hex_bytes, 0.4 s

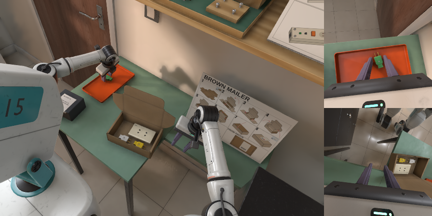R 149 819 444, -19 98 8, -90 -21 39, 44. L -236 928 930, -18 92 33, 58 -17 80, 42. Base. Camera 955, 7 79 61, 100 -9 0

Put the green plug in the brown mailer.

800800800800800800A7F7F97FF7FE800800800F4A800800800
